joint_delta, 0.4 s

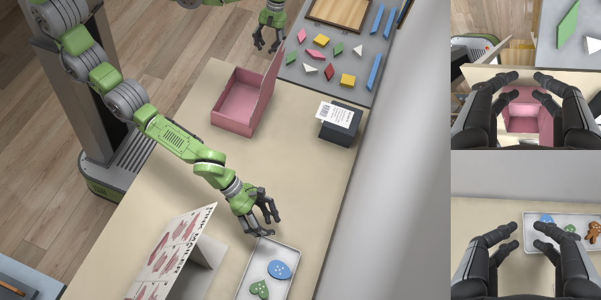R joints 17 13 51 31 23 -52 82, 764 -377 91, 77 -12 -63, -4 -99 14, 26, tips 19 -21 146, 18 21 146, -18 21 146, -18 -21 147. L joints 15 -4 73 43 78 -154 -123, 523 259 111, 0 -21 -98, 100 2 0, 24, tips 18 20 146, 18 -20 147, -18 -20 147, -18 19 147. Torso joints 680. Base. Camera 801 -836 1179, -19 50 -85, 92 39 2

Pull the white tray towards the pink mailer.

R498588397446487575466497t500502500i500499500m500499500r500501500 L500500499501499500499501t500500500i500500500m500499500r500500500 B500500500
